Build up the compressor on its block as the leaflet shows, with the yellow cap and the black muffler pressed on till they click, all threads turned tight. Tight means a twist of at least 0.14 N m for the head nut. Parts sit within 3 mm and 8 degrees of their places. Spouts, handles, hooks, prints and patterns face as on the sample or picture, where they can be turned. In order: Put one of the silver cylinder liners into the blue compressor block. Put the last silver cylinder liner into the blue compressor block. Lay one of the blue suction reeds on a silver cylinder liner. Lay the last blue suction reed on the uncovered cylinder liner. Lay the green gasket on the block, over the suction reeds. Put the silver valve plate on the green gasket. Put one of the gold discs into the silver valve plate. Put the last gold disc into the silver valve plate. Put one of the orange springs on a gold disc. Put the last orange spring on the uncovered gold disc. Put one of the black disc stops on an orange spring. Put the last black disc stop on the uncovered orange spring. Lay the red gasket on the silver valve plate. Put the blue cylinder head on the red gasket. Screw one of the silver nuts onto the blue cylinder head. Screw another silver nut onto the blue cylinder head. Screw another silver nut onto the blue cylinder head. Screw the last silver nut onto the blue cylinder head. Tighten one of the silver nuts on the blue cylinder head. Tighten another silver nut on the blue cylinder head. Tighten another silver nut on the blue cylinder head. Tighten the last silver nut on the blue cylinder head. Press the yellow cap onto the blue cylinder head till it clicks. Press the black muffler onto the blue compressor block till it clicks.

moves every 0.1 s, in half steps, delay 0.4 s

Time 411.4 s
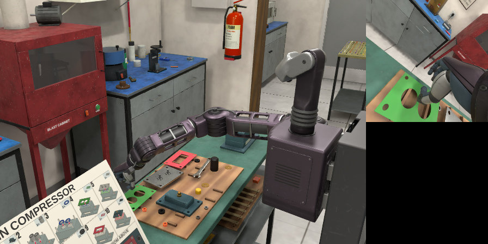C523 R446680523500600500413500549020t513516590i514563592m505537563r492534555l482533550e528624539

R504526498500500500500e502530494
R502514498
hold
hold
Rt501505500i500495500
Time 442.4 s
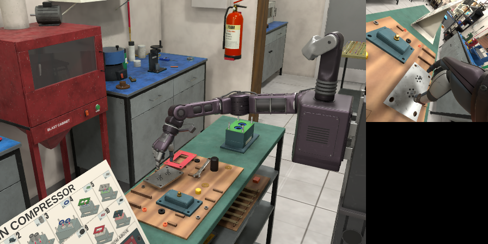C523 R481674557500600501438501422043t513501604i513578605m505537563r491533555l482533550e556629596

R502524498
R502514498
R502506498
hold
Rt500506500i500494500
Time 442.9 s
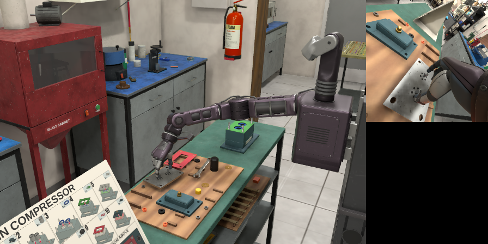C523 R480684556501600501438501421043t513501604i513578605m505537563r491533555l482533550e556633593

hold
Rt500506500i500494500
Rt500504500i500494500
Rt500500501i500499500
Rt500503500i500495500m500500499l500500499
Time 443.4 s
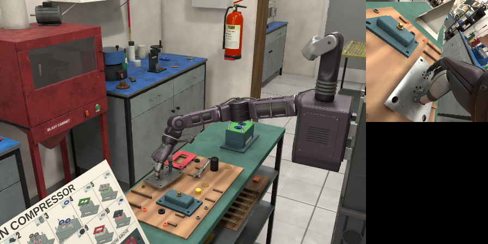C523 R480685556501600501438501421039t513504604i513575605m505537563r491533555l482533550e556633593

Rt500508500i500491500m500500497r500500498l500500498
Rt500509500i500490500l501500498
Rt501510500i501490500m500500497r500500497l501500498
Rm500500497l501500498
Rt500510499r500500498
Rm500500497r500500498l500500498
hold
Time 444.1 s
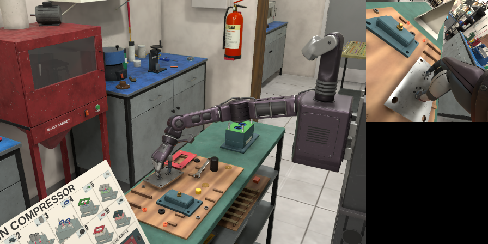C523 R480685556501600501438501421034t513507605i512571605m505537560r491533553l482533549e556633593

Rm500500498r500500498l500500498
Rm500500498r500501498
hold
Rt500505500i500495500r500500499
Rt501500500i500499500m500500501r500499501l500500501
Rt500498500i500502500
Rt500497500i500503500r500500501
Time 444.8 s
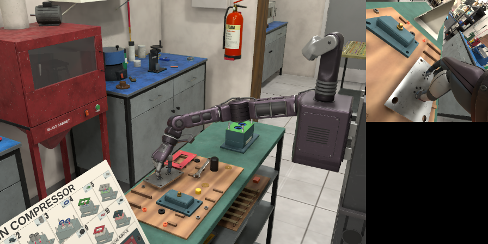C523 R480685556500600501438501421035t513507604i513571605m505537555r492533549l482533545e556634593

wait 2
Ri500501500
Ri500501500
R500498500
hold
Rt500505500i500496500m500499507r500501505l501500504
hold
R502500498i500496500
Rt500501500i500499500
Rt500505500i500495500m500500499
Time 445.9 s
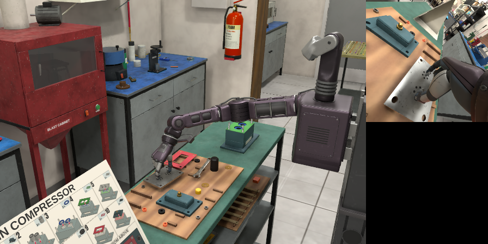C523 R480685556501600501438501421039t513504604i513574606m505537556r492533550l482533546e556633593

Rt500509500i500491500m500500497r500500498l500500498
hold
Rt501509500i501490500m500500497r500500498
Rm500500497r500500498l501500498
Rr500500498
Rm500500497r500500498l501500498
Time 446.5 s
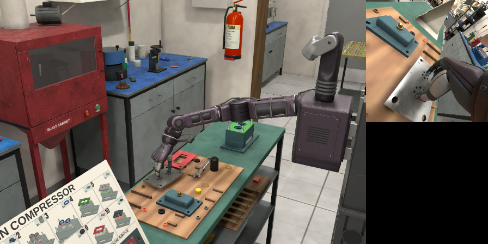C523 R480685556501600501438501421033t512508605i512571606m505536559r492534553l482533548e556633593

hold
Rt500509499m500500497r500500498l500500498
hold
hold
Rm500501499r500501498l500501499
R502500498
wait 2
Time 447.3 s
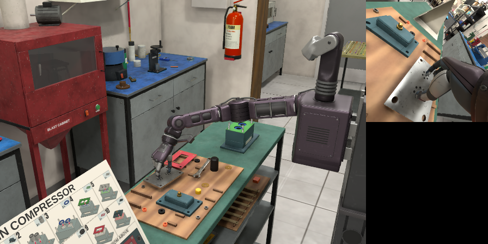C523 R480685556500600501438501421033t513508604i513571606m505537553r492534549l482534544e556633593

Rt501515499i501485499r499501499l500501499
Rt502522497i502477497
Rt502523496i502477496
Rt501523496i502476496
R502498498
R502496498t501523496
R500494498
R500490498
R502488498
R502484498
R502486500t499490501i499511501m500499509r500498508l501498507
R500486500i498518503
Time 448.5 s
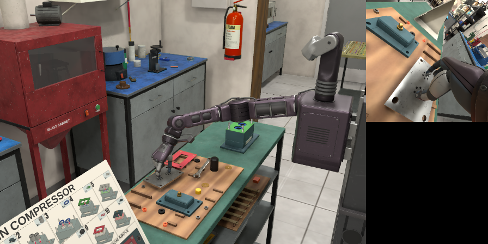C523 R480685556501600501438501421032t513509605i513570606m505537553r491536547l482535543e556633593

hold
R502496498r500500502
Rt500498500r500500501
hold
hold
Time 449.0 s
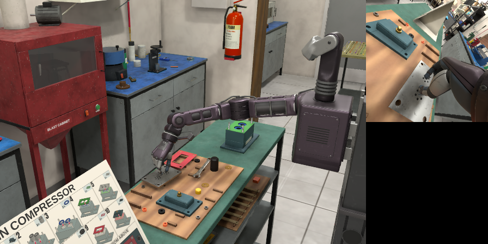C523 R480681556501600501438501421022t513515604i513564605m505536561r491534554l482533549e556632594

hold
hold
hold
hold
Rt500499500i500501500
Rt500491500i500510500
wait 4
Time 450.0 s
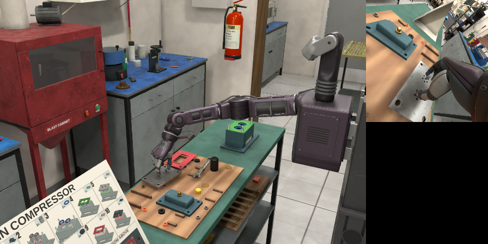C523 R480681556501600501438501421031t513509604i513569606m505536562r491534556l482533550e556632594

hold
R496502502
R488508507
R488514507
R492518505
R498514502
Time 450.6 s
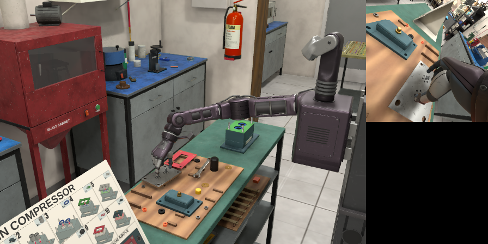C523 R480681556501600501438501421042t513502604i513577605m505536562r491534556l482533550e556632594

hold
R502500498
Rt500506500i500495500
hold
Rt500506500
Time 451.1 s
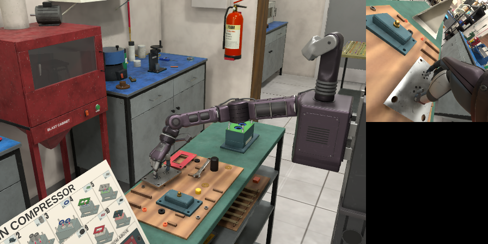C523 R478685558501600501438501421042t513502604i513577605m505536562r491534556l482533550e555633589

Rt500504500i500495500
Rt500501500i500498500
Rt500506500i500493500m500500499r500500499l500500499
Rt501509500i501491500m500500497r500500497l500500498
hold
Rt501510500i501490500m500500497l501500498
Rm500500497r500500498l501500498
Rr500500498
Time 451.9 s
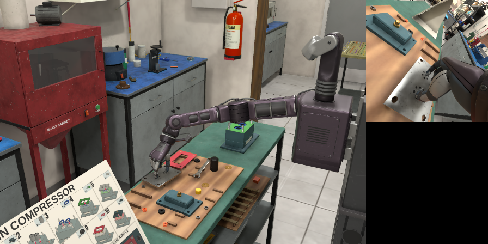C523 R478685558501600501438501421033t512508604i512571605m505536561r491534554l482533549e555633589

Rm500500497r500500498l500500498
hold
Ri501490499m500500497r500500498l500500498
Rt501516498i502483498m500501498
Rt501523496i502477496r500501498l500501498
Ri502476496m500501499
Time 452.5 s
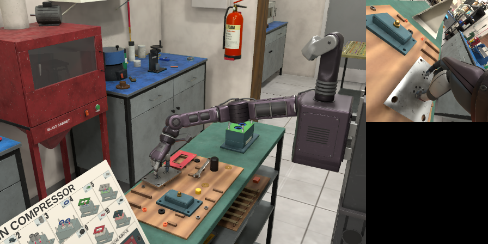C523 R478685558501600501438501421033t513508605i513571606m505536555r492533551l482533546e555633589

Rt502524496i502476496
Rr500501499l500501499
R502498498
hold
R502496498
Rr500501499
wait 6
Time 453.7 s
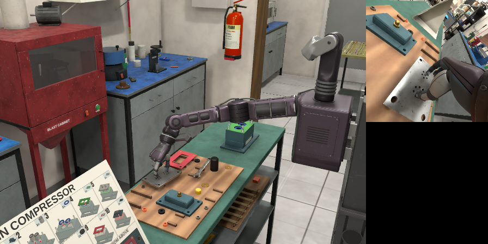C523 R478685558501600501438501421032t512509605i513570605m505538553r492536547l482535543e555633590

hold
R502496500
R502494500
hold
R502492498
Rt501513497i501489497
Rt499483503i498518503m500499507r500498506l501498505
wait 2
Rm500500504r500500502l500500502
Rm500500503r500500502
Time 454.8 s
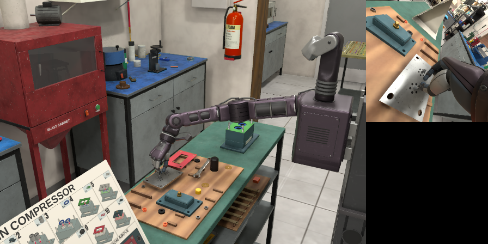C523 R478683558500600501438501421000t514531601i515548602m505537553r492536547l482535543e555633590

Rl500500502
Rt500491500i500509500r500500502
hold
hold
Ri500502500
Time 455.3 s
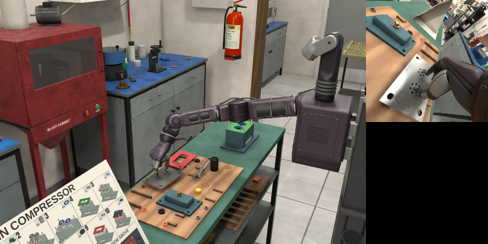C523 R478684558501600501438501421027t513512605i512567605m505536562r492534554l482533549e555633590

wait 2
R504500496500498500500
R507500491
R509502489500496500500
R509502489500496500500
R507504491500496500500
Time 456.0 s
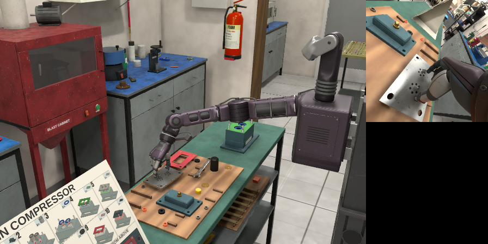C523 R478684558501600501438501421040t513503605i512576605m505536562r492534555l482533550e555633590

R505504492500496500500
R504504496
hold
hold
Rt500502500i500496500
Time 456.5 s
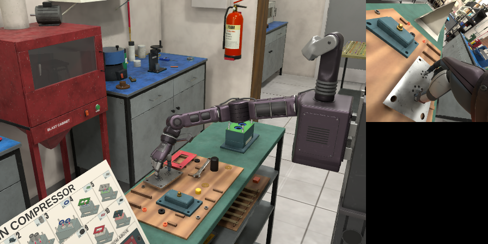C523 R480684556501600501441501419040t513503605i512576605m505536562r492534555l482533550e555634591

Rt500504500i500495500
Ri500495500
Rt500503500i501500500
Rt500503500i500501500
hold
Rt500500499i500497500
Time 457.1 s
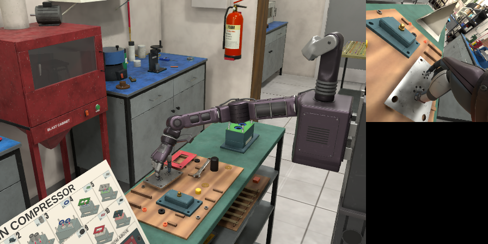C523 R480685556501600500442501419035t513506605i512573605m505536562r492534555l482533550e555634591

Rt500504500i500492500m500500498r500500499l500500499
Rt501507500i501489500m500500497r500500497l500500498
Rl501500498
Rt500509500i501489500m500500497l501500498
Rm500500497r500500498l501501498
Rr500500498l500500498
Rm500500497r500500498l500500498
hold
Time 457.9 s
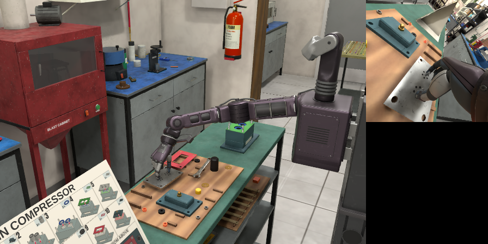C523 R480685556501600500442501419033t513508605i513571605m505536559r492534552l483533548e555634591

Rt501509499i501490499m500500498r500500498l500500498
Rt501505500i501494500r500500499l500500499
Rt500501500i500499500m500500501r500500501l500500501
Rt500498500i500502500l500500501
Rt500497500i500502500r500500501
Rt500498500
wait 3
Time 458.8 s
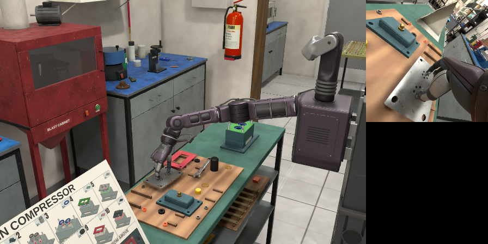C523 R480685556501600500442501419036t512506605i512574605m505537556r492534551l482533545e555634591

hold
R502498496
hold
Rt500499500m500500501r500500501l500500501
Rm500500504r500500502l500500502
R502500500m500500505l500500503
Rt500499500i500501500
Rm500500503r499500502
Rl500500501
Rl500500501
